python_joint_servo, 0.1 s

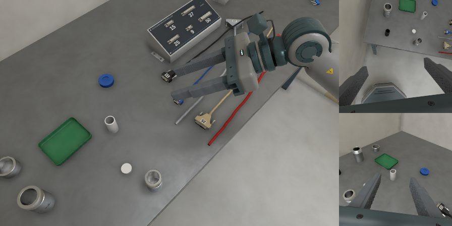R joints 17 44 1 107 -112 63 -12, 685 -380 1031, 74 45 -50, 47 -88 -10, 65. L joints 165 3 -147 136 122 -14 -88, 465 40 1217, 39 -19 -90, 9 -97 24, 128. Torso joints 782. Camera 515 -87 1475, 28 -42 -86, -83 -55 0
right.servo_j([0.297, 0.764, 0.023, 1.867, -1.960, 1.092, -0.213])
right.gripper.move(0.065)
left.servo_j([2.885, 0.054, -2.564, 2.367, 2.129, -0.239, -1.541])
left.gripper.move(0.128)
torso.move(0.782)

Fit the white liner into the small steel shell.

right.servo_j([0.428, 0.641, -0.138, 1.839, -2.320, 1.184, 0.054])
right.gripper.move(0.060)
left.servo_j([2.885, 0.053, -2.565, 2.368, 2.128, -0.238, -1.541])
